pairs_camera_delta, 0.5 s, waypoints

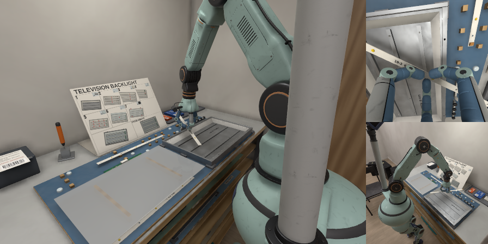R 22 29 911, -3 93 37, -26 -36 90, 11, tips 0 -14 130, 12 6 132, -12 6 132. Base. Camera 440, 1 -93 -37

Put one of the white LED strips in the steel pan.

position x=+40 y=-11 z=+38 rotation rx=-1.9 ry=+40.3 rz=+16.2 grip=-11 thumb thumb_x=+0 thumb_y=+0 thumb_z=+0 index index_x=-3 index_y=-1 index_z=-2 middle middle_x=+3 middle_y=-1 middle_z=-2 | base forward=+0 left=+0 turn_left=+0.0
